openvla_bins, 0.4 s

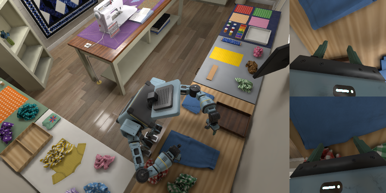R 253 548 1449, 9 57 82, 90 30 -30, 95. L 596 308 1460, 16 71 68, -38 -60 71, 63. Base. Camera 1576, -8 -56 -82

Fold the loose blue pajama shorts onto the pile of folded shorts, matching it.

149 128 124 129 131 133 199 84 147 144 138 95 103 146 128 128 128
